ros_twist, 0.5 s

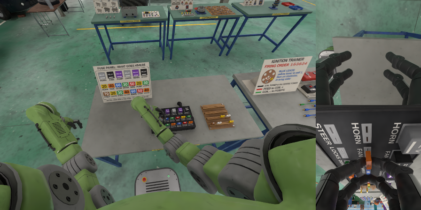R 481 -87 79, 0 -57 -82, 100 0 0, 2, tips 18 -8 146, 18 10 145, -18 4 146, -18 -6 146. L 416 463 130, 0 0 -100, 100 1 0, 60, tips 19 38 147, 18 -38 147, -18 -37 147, -18 38 146. Base. Head -7 56. Camera 103 -6 817, 55 -7 -83, -12 -99 0

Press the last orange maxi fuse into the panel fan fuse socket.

right_twist: {linear: {x: -0.002, y: -0.002, z: -0.028}, angular: {x: 0.00, y: 0.00, z: 0.00}}
right_gripper: {position: 0.000}
right_thumb: {thumb_x: 0.000, thumb_y: 0.000, thumb_z: 0.000}
right_index: {index_x: 0.000, index_y: 0.000, index_z: 0.000}
right_middle: {middle_x: 0.000, middle_y: 0.000, middle_z: 0.000}
right_ring: {ring_x: 0.000, ring_y: 0.000, ring_z: 0.000}
left_twist: {linear: {x: -0.002, y: 0.000, z: 0.001}, angular: {x: 0.00, y: 0.00, z: 0.00}}
left_gripper: {position: 0.060}
left_thumb: {thumb_x: 0.000, thumb_y: 0.000, thumb_z: 0.000}
left_index: {index_x: 0.000, index_y: 0.000, index_z: 0.000}
left_middle: {middle_x: 0.000, middle_y: 0.000, middle_z: 0.000}
left_ring: {ring_x: 0.000, ring_y: 0.000, ring_z: 0.000}
cmd_vel: {linear: {x: 0.000, y: 0.000}, angular: {z: 0.000}}
head: {pan: 0.00, tilt: 0.00}
